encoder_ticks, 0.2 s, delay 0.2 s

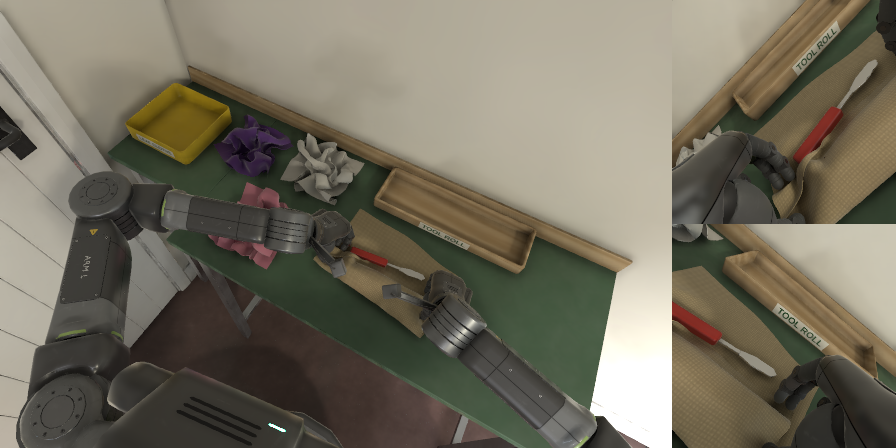R joints 94 43 -85 118 51 -79 75, 515 -113 19, 0 5 -100, 100 6 0, 40, tips 15 19 125, 24 74 126, 6 75 125, -10 40 66, -21 39 60. L joints 97 44 -88 116 55 -72 63, 522 113 18, 0 0 -100, -97 25 0, 32, tips 15 -24 124, 24 -71 125, 6 -71 125, -10 -40 66, -21 -39 60. Torso joints 175. Base. Camera 164 -59 775, 47 23 -85, 49 -87 4
3114,2536,1082,3393,2632,1151,2900,40,15,19,125,24,74,126,6,75,125,-10,40,66,-21,39,60,3150,2546,1042,3365,2676,1234,2765,32,15,-24,124,24,-71,125,6,-71,125,-10,-40,66,-21,-39,60,175,0,0,2048

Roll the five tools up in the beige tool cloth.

3114,2536,1082,3393,2632,1151,2900,25,15,27,125,24,64,126,6,67,125,-10,40,65,-22,39,59,3150,2546,1042,3365,2676,1234,2765,20,15,-30,124,24,-65,125,6,-64,125,-10,-40,66,-21,-40,59,175,0,0,2048
